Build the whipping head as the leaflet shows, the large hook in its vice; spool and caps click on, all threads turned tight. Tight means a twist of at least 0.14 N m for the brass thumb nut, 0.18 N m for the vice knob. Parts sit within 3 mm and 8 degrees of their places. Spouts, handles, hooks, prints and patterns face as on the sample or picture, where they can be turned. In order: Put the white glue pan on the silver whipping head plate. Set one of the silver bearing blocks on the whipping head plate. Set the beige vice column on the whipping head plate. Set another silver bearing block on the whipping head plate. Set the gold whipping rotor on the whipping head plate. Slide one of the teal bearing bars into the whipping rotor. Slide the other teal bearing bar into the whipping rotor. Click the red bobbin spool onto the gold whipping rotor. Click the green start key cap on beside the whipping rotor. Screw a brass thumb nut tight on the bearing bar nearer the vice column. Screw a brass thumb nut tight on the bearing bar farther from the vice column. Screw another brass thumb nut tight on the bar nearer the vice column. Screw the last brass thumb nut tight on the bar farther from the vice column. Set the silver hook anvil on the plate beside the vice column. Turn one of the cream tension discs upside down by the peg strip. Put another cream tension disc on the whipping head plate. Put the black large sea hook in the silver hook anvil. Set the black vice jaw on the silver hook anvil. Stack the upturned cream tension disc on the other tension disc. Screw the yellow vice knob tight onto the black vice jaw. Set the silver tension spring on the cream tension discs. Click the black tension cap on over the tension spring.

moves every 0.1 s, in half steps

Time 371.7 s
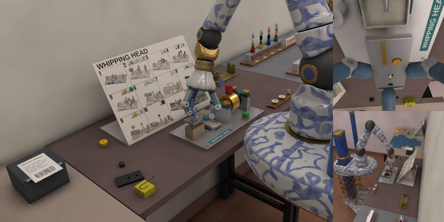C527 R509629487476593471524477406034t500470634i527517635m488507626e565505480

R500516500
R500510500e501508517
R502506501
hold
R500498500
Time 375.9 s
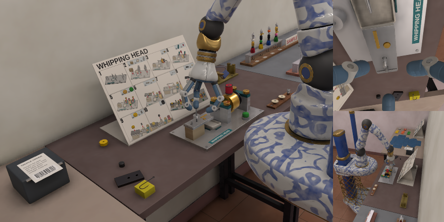C527 R513620489477594473508474404048t500467636i528516635m472516634e572502477

R579454522497550481500i497498496m503498497
R597470525496556478500i498499499m503498499
R606486530496558476500t500502500i497499500m502499500
R609494533496558476500t500496504i495497498m505497498
R608500538498560479500t500494503i498499500m502499500
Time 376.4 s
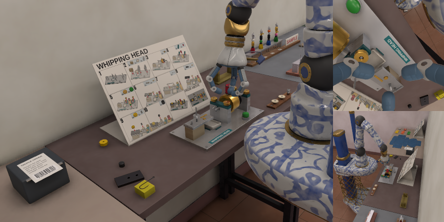C527 R538615496483597480456475414038t500470635i522513632m478513632e581497461

R605502542500560479500t500502499
R603502549500560479500t500505497
R598500558501560482500
R591500567503560482500
R588502572503560482500
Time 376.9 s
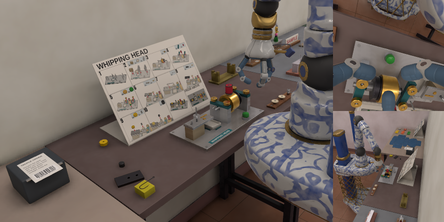C527 R563615511489599488415485450036t500474633i522513633m478513633e585497460

R582508577503562482500
R577518580504562485500
R569540573506562487500
R558562562508560488500
R540576544508556488500
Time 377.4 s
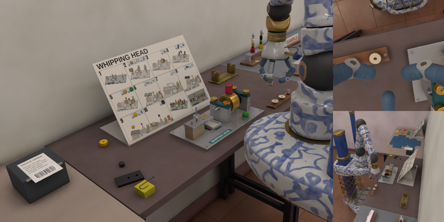C527 R580624529496600495400496501036t500474633i522513633m478513633e586500475

R524580527509550490500
R511566511508538494500
R505548504505526495500
R500526500
hold
